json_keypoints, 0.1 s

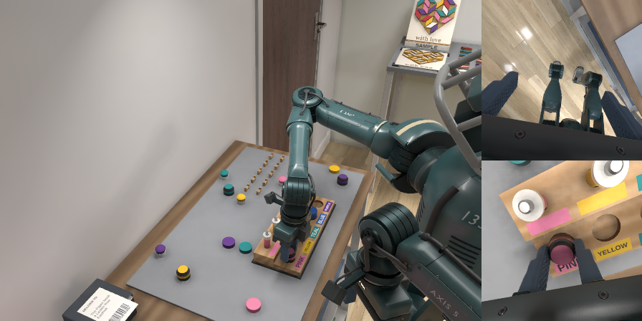R 349 -248 52, 4 -5 -100, -79 -62 0, 33. L 376 153 287, 0 0 -100, 0 -100 0, 110. Base. Camera 678 528 913, -21 -80 -56, -96 27 -3
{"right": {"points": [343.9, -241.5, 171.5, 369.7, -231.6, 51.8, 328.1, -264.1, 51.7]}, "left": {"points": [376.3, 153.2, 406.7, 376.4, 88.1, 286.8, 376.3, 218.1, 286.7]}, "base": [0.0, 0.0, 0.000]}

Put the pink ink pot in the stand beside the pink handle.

{"right": {"points": [343.8, -241.6, 164.5, 356.8, -241.7, 44.8, 341.0, -254.1, 44.7]}, "left": {"points": [376.3, 153.2, 406.6, 376.4, 88.1, 286.7, 376.3, 218.1, 286.5]}, "base": [-0.2, -0.2, 0.000]}
